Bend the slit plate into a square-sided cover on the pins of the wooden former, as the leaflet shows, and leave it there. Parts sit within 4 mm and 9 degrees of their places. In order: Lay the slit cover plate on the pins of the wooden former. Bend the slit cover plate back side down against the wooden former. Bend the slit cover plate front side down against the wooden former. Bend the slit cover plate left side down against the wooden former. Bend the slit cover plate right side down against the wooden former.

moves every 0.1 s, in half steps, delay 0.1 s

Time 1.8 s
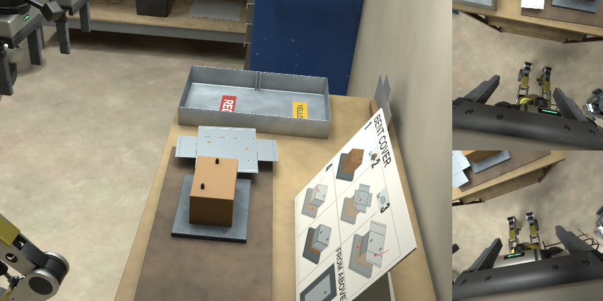C535 R417634492500600500483500402110e364614458 L425647562500600500483500401110e392620619

hold
B505500497
B517500488
B533499478
B546499470
B552499465
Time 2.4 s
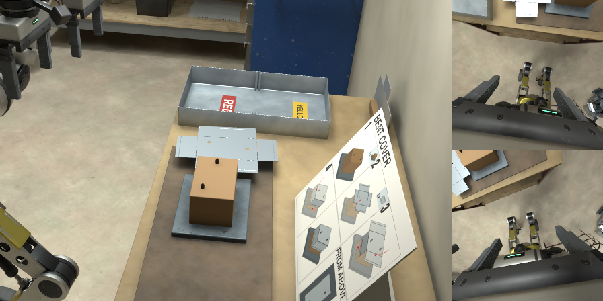C535 R426634486500600500477500403110e371614455 L439647554500600500477500403110e409620614

B552498465
L499500498 B546498469
B534499477
B518500487
L496498505 B504500492
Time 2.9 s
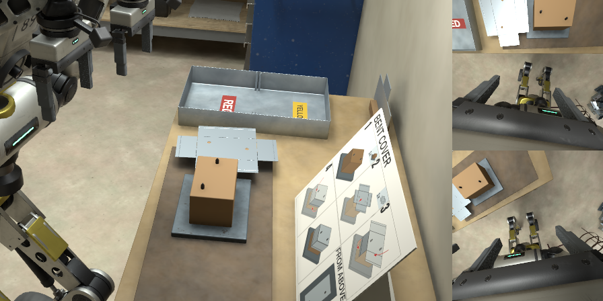C535 R443634472499600500467500406110e384614448 L462648539500600500467500406110e438620602

B498500482
L497498499 B498500464
B500500450
B501500447
R499500498 B501500454
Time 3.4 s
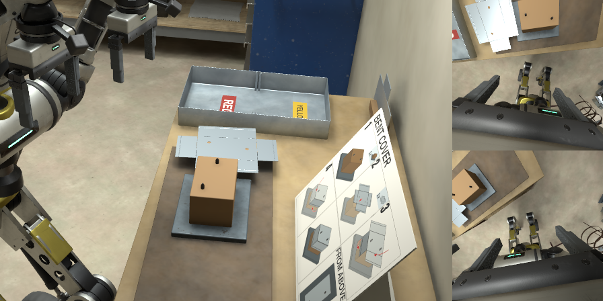C535 R434634465500600500456500410110e376614447 L462647530500600500456500410110e444620596

B500500470
hold
R502500503 L501500502
hold
R500500500
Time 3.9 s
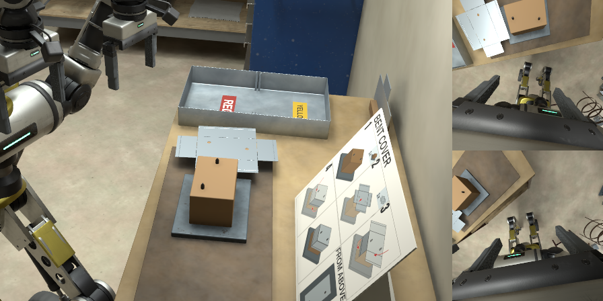C535 R430634462500600500450500414110e368614448 L462647524500600500450500414110e450620589

hold
hold
hold
L505508509499498498500e512510509
L514516520498496497500e523520523
L526528536498492497500e525530538
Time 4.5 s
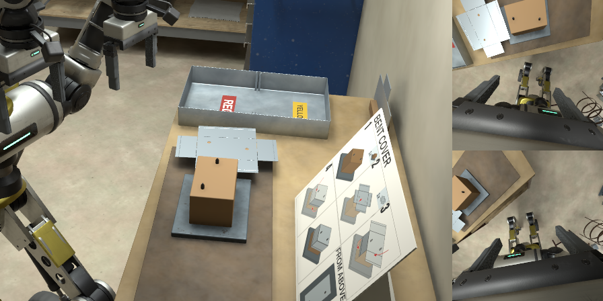C535 R430634461500600500450500414110e368614448 L463648525501600499451500413110e453622592

L535538547497488495500e531542551
L540550555497484490500
L545556559496484489500e524560567
L544560562496482489500e525568564
L545566559496480489500e518570561
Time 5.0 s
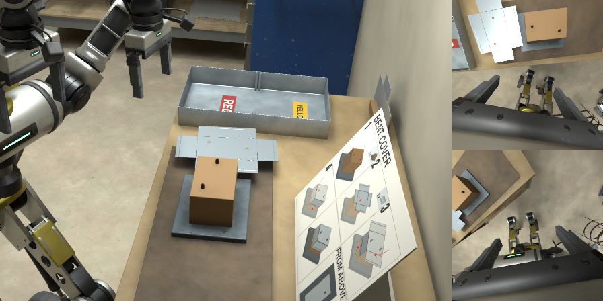C535 R430634461500600500450500414110e368614448 L473661539509600496462500407110e460637608

L542570554496480486500e515574556
L538574552496480486500e512578551
L536576548498478485500e504574546
L533580543498478485500e501576541
L527586537498478485500e497574534
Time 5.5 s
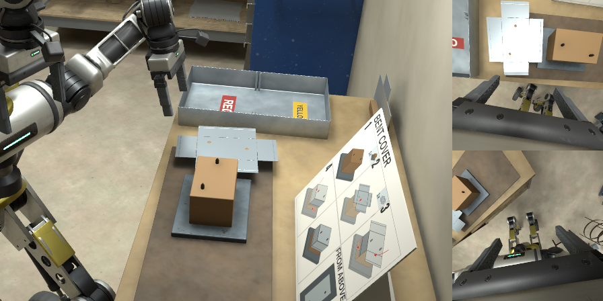C535 R430634461500600500450500414110e368614448 L484682553523597496482500402110e462658623

L523588531499478487500e494568529
L517582520500482488500
L510572513499486491500
L504554507500492496500
L502536503
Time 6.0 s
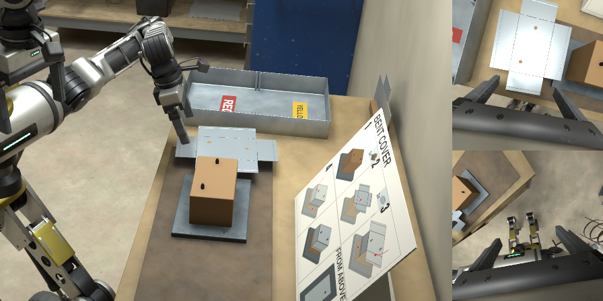C535 R430634461500600500450500414110e368614448 L489702559533594499498500400110e461672628

L501516502
L500504500
hold
hold
L500510500
L503522501
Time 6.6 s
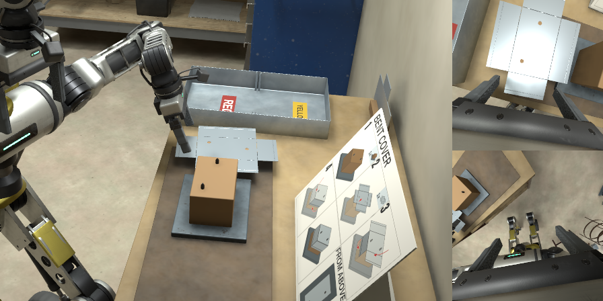C535 R430634461500600500450500414110e368614448 L489707560534594500499500400110e460674629

L505528501501500497500
L504530500499500498494
L506526499
L507522500500500500496
L507512500
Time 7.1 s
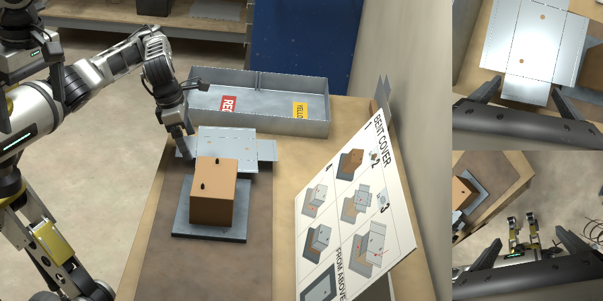C535 R430634461500600500450500414110e368614448 L491714560534594500499500400104e460677630

L505504501500500500496
L507500500
L509500499
hold
L504498500
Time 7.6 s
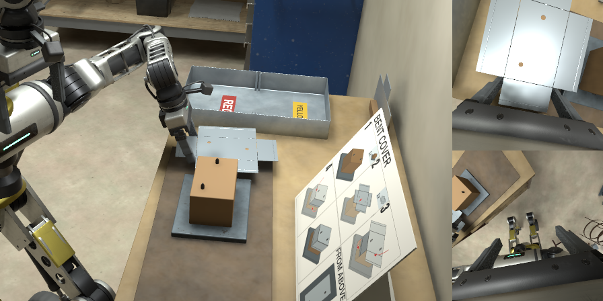C535 R430634461500600500450500414110e368614448 L493716560534594500499500400096e460677630

L503498501500500500460
L502500499500500500460
L500500500500500500490
L500500500500500500490
L500500500500500500490
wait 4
L500490500
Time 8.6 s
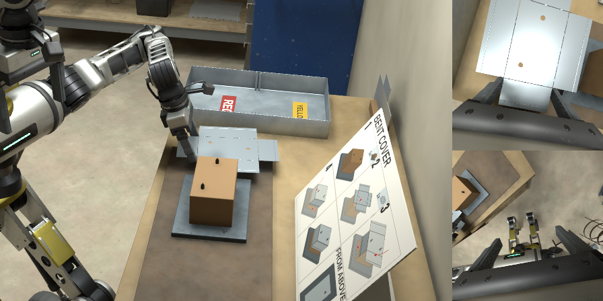C535 R430634461500600500450500414110e368614448 L493716560534594500499500400093e460677629

L500478500
L500464500
L500450500
L499438498
L500432500
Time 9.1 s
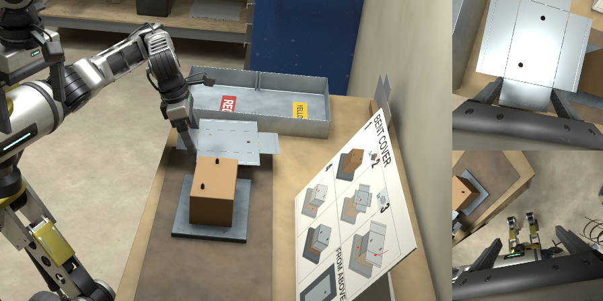C535 R430634461500600500450500414110e368614448 L493707560534594500499500400093e461673628

L500438500e500464493
L500448500e501468490
L500460500501500497500
L500474500
L502486499
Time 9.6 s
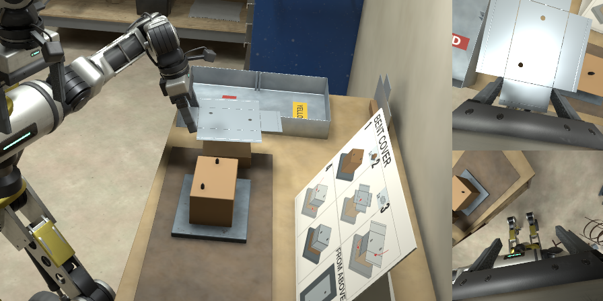C535 R430634461500600500450500414110e368614448 L493693560534594500499500400093e462667626

hold
hold
L498500489499494498500
L499500475499486498500
L498498457501478497500
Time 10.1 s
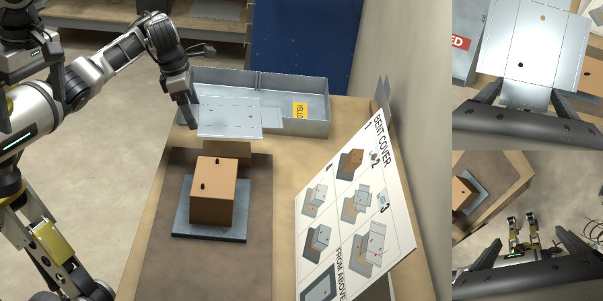C535 R430634462500600500450500414110e368614448 L493692559534594500501500400093e462665625

L497498444501470497500
L498500434499466498500e525430433
L499500433499464498500e522432424
L501498432499464498500e522442419
L504498432499464498500e520452416
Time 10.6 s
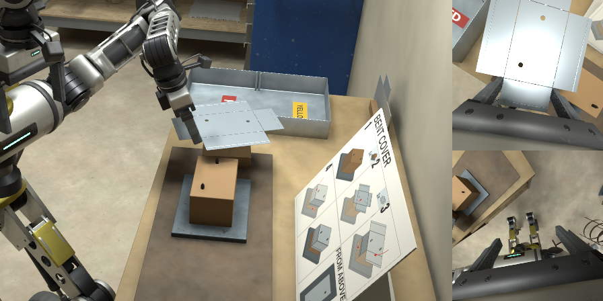C535 R430634461500600500450500414110e368614448 L492692542533594512533501406093e470646604

L507498433499462498500e516460414
L506498436499462498500e511466414
L509498437499464498500e508474416
L511498437499464498500e506482417
L511500437499464498500e504488418
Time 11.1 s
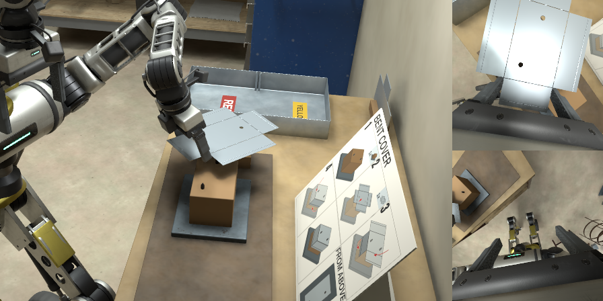C535 R430634461500600500450500414110e368614448 L494692525527594521562500422093e473638585

L512498439501464497500e503492419
L514498442501462497500e501498420
L515500444499462498500e498502422
L515500444500464500500
L516498446502464499500
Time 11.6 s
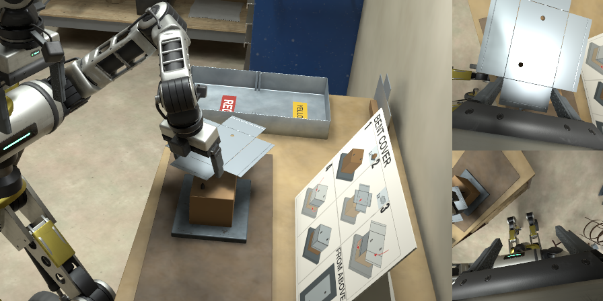C535 R430634461500600500450500414110e368614448 L498692508518594529586499449092e474637563

L518498448501464497500
L520500451501464497500
L520502455500466500500
L516508460500468500500
L509520476501480497500
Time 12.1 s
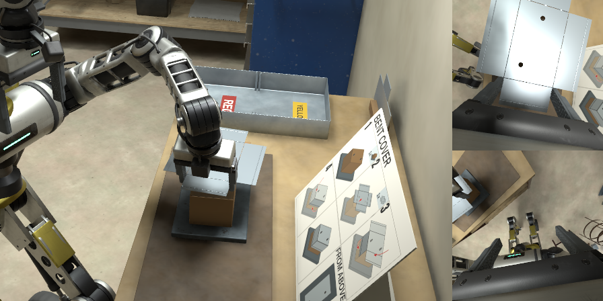C535 R430634461500600500450500414110e368614448 L502692494506594534598500482092e472643543

L504528491
L502518499
hold
L498500501503500501500
hold
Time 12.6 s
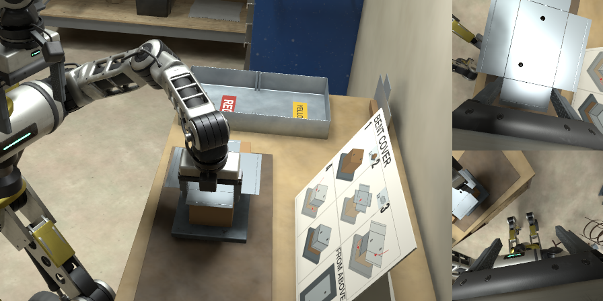C535 R430634461500600500450500414110e368614448 L504697491504594534600499491093e472647538

L500498500
hold
L500500500
L500504500
L503510501501498502500
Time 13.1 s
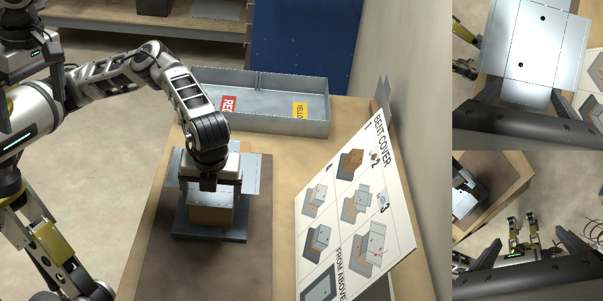C535 R430634461500600500450500414110e368614448 L504697491504594534600499491093e472647538

L503512501
L500512500
L498512501
L498512501
hold
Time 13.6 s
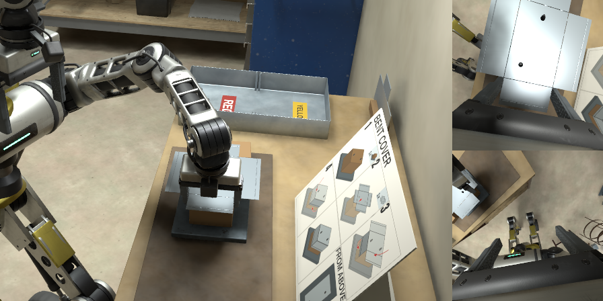C535 R430634461500600500450500414110e368614448 L504700491503594534600500492093e473649538

L500502500
hold
hold
L499500498500500500515
L500498496
L500488496
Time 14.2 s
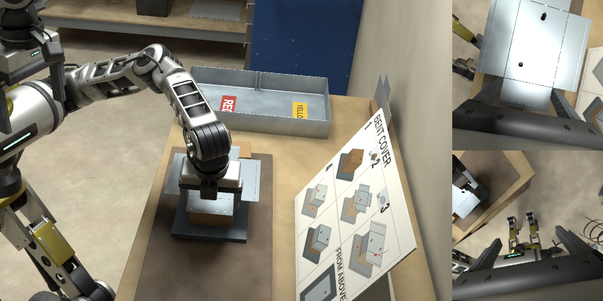C535 R430634461500600500450500414110e368614448 L504701491503594535600500492108e473649537

L499478494498502501500
L500464496494504501500
L501460497489506502500
L501472506481508504500
L501488513475512505500
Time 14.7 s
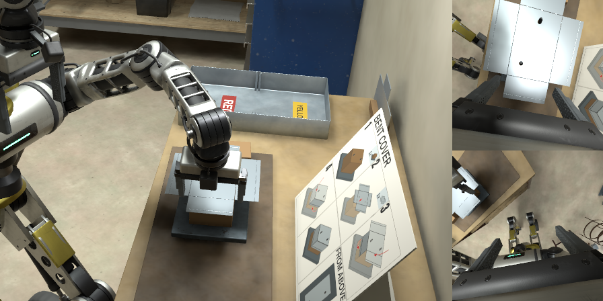C535 R430634461500600500450500414110e368614448 L504693490503596529599500488108e473646541

L502494520473512505500e519478578
L501496518473512505500e516486577
L500496516473512505500e514494571
L501496513477518504500
L501496509486552504500
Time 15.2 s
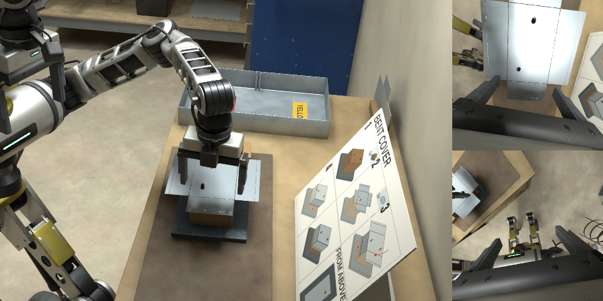C535 R430634461500600500450500414110e368614448 L504692494501600506598500478108e477643557

L499498503497588502500
L500500500500604500500
L500500500500606500500
L500502500500606500500e508512498
L501502502500602500500
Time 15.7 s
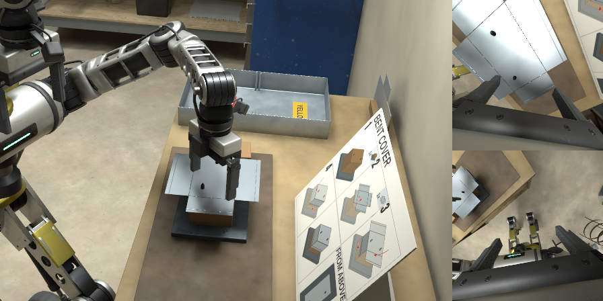C535 R430634461500600500450500414110e368614448 L504691495500600500554500416108e480647562

L500504512500574500500
L502508522500542500500
L502516522500524500500
L501524518500518500500
L501532509
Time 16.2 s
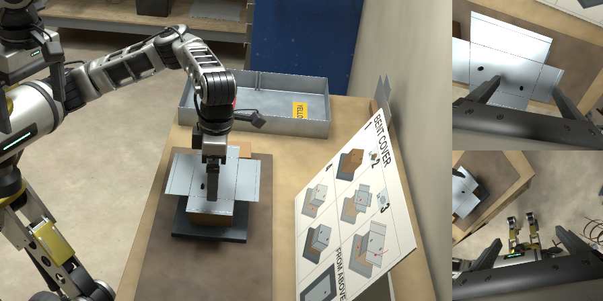C535 R430634461500600500450500414110e368614448 L505694499500600499496499400108e482650567

L499534503503502501500
L501528502507500500500
L501522502509500499497
L501526502516500500500
L501530506523500500493
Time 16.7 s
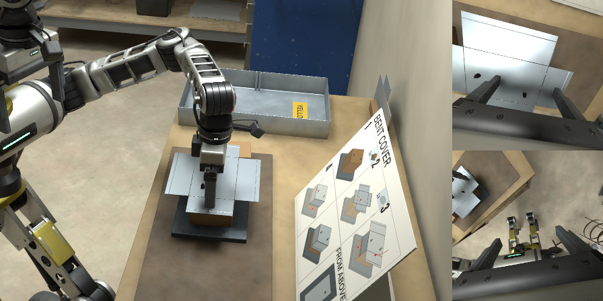C535 R429634462500600500450500414110e368614448 L505699500501600501492501400106e483652567

L501530509525500499500
L502530515525500499492e495498468
L501528518525500499500
L503526521528498500490
L503524524528500500500
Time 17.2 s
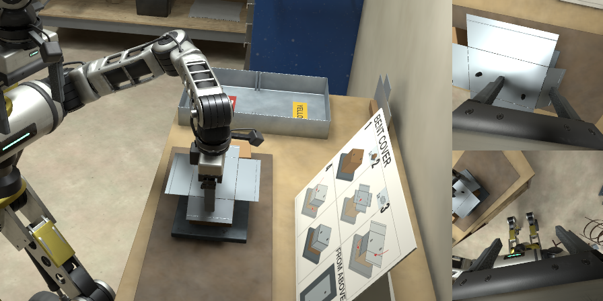C535 R429634461500600500450500414110e368614448 L505701500502599517492517402093e482651559

L505522527526500501490
L505518527523498500500
L504516526521498499500
hold
hold
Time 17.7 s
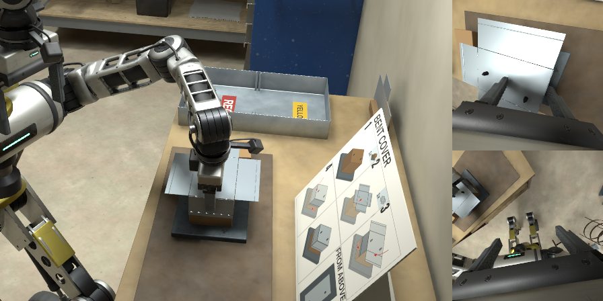C535 R429634461500600500450500414110e368614448 L505702502503595532492532406079e480651553

hold
L504506514503500501510
L502498508496500500521
L500480493482500501500
L498468485473500502506
